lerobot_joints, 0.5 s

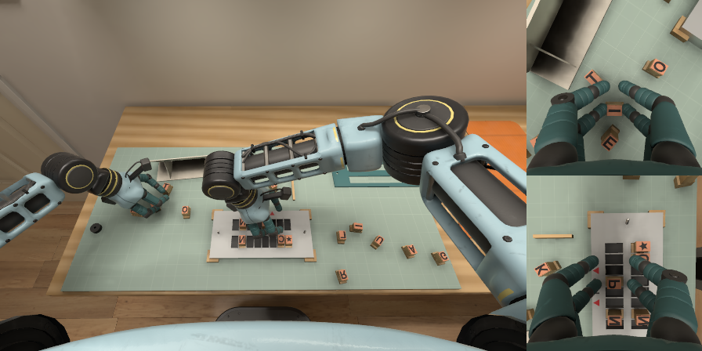R joints 80 0 -111 89 81 -94 -88, 358 -19 861, 0 -42 -91, -100 0 0, 38, tips 19 -28 131, 19 27 131, -19 26 130, -19 -26 131. L joints 1 66 -23 112 73 -59 57, 423 279 846, 22 -36 -91, -84 -54 1, 10, tips 19 13 129, 19 -13 129, -19 -16 131, -19 18 130. Torso joints 743. Base. Head 0 57. Camera 123 2 1429, 54 0 -84, 0 -100 0
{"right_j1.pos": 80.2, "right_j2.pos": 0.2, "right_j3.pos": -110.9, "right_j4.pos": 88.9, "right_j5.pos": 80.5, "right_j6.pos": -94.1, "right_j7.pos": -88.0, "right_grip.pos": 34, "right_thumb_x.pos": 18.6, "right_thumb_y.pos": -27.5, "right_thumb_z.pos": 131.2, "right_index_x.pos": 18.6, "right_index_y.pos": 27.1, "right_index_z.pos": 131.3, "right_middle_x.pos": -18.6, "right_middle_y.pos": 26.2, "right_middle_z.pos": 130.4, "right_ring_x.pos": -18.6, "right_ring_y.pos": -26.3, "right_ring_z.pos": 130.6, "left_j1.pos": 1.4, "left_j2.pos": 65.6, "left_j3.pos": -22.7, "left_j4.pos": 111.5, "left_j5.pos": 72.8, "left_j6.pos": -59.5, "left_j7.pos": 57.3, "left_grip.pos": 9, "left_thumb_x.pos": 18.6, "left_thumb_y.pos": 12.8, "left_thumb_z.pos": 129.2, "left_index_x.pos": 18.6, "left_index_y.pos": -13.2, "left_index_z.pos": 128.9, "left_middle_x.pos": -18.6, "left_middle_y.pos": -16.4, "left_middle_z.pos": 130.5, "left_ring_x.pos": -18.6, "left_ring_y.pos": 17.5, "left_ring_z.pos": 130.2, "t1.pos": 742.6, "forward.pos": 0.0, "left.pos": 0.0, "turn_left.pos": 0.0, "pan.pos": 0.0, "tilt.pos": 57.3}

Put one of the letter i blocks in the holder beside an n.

{"right_j1.pos": 82.8, "right_j2.pos": 10.2, "right_j3.pos": -108.0, "right_j4.pos": 96.2, "right_j5.pos": 86.6, "right_j6.pos": -96.0, "right_j7.pos": -75.6, "right_grip.pos": 35, "right_thumb_x.pos": 18.6, "right_thumb_y.pos": -27.9, "right_thumb_z.pos": 131.1, "right_index_x.pos": 18.6, "right_index_y.pos": 27.1, "right_index_z.pos": 131.1, "right_middle_x.pos": -18.6, "right_middle_y.pos": 27.4, "right_middle_z.pos": 130.7, "right_ring_x.pos": -18.6, "right_ring_y.pos": -27.5, "right_ring_z.pos": 131.3, "left_j1.pos": 4.4, "left_j2.pos": 67.8, "left_j3.pos": -21.1, "left_j4.pos": 117.7, "left_j5.pos": 74.3, "left_j6.pos": -64.9, "left_j7.pos": 61.7, "left_grip.pos": 14, "left_thumb_x.pos": 18.6, "left_thumb_y.pos": 15.7, "left_thumb_z.pos": 130.9, "left_index_x.pos": 18.6, "left_index_y.pos": -15.8, "left_index_z.pos": 130.8, "left_middle_x.pos": -18.6, "left_middle_y.pos": -15.8, "left_middle_z.pos": 131.2, "left_ring_x.pos": -18.6, "left_ring_y.pos": 16.2, "left_ring_z.pos": 131.1, "t1.pos": 743.1, "forward.pos": 0.0, "left.pos": 0.0, "turn_left.pos": 0.0, "pan.pos": 0.0, "tilt.pos": 57.3}
